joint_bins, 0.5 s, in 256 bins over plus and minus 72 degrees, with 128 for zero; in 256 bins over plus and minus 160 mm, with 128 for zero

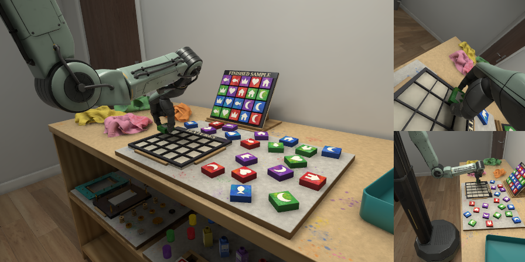R joints -1 8 90 42 -90 -85, 528 149 73, 9 8 -99, 5 99 9, 25, tips 20 25 148, 20 86 150, 8 53 80, -13 50 71. Torso joints 798. Base. Camera -26 -542 348, 68 65 -33, 68 -73 -5

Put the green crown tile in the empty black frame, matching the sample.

126 129 126 128 128 126 22 128 128 128 128 128 128 128 128 128 128 128 128 128 128 128 128
